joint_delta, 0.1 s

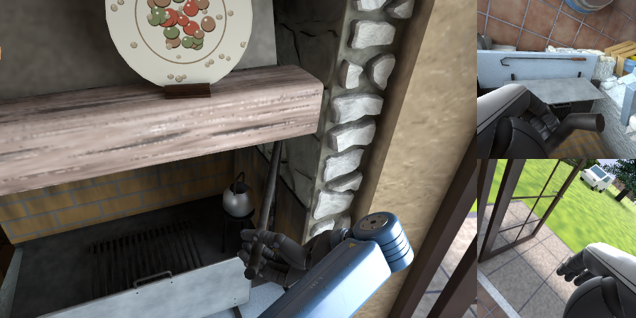R joints 96 22 -99 98 -123 75 -97, 796 31 1433, 0 0 -100, 100 0 0, 136, tips 21 -15 175, 30 148 177, 6 149 178, -18 150 173, -40 147 146. L joints 39 1 21 63 -67 -116 -84, 619 577 1270, -69 72 2, 3 0 100, 33, tips 21 -39 177, 30 -94 178, 6 -93 178, -17 -95 172, -39 -97 155. Torso joints 799. Camera 442 124 1834, 26 78 -57, 95 -32 0

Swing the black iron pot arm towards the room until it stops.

L502498497497500501500504t500503500i500497500m500497500r500498500l500497500
